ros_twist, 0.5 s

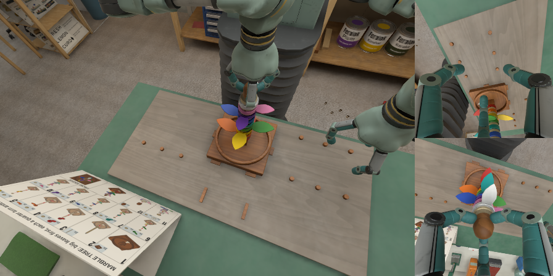R 407 32 285, 0 0 -100, 26 97 0, 26, tips 0 -22 131, 18 9 132, -18 10 131. L 437 300 211, 0 0 -100, 97 26 0, 80, tips 0 48 147, 41 -24 147, -42 -24 146. Base. Camera 734 94 684, -40 -25 -88, -37 92 -10

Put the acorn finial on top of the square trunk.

right_twist: {linear: {x: 0.000, y: 0.000, z: 0.001}, angular: {x: 0.00, y: 0.00, z: 0.00}}
right_gripper: {position: 0.035}
right_thumb: {thumb_x: 0.000, thumb_y: -0.014, thumb_z: 0.003}
right_index: {index_x: 0.012, index_y: 0.008, index_z: 0.004}
right_middle: {middle_x: -0.014, middle_y: 0.011, middle_z: 0.004}
left_twist: {linear: {x: 0.000, y: 0.000, z: 0.000}, angular: {x: 0.00, y: 0.00, z: 0.00}}
left_gripper: {position: 0.080}
left_thumb: {thumb_x: 0.000, thumb_y: 0.000, thumb_z: 0.000}
left_index: {index_x: 0.000, index_y: 0.000, index_z: 0.000}
left_middle: {middle_x: 0.000, middle_y: 0.000, middle_z: 0.000}
cmd_vel: {linear: {x: 0.000, y: 0.000}, angular: {z: 0.000}}
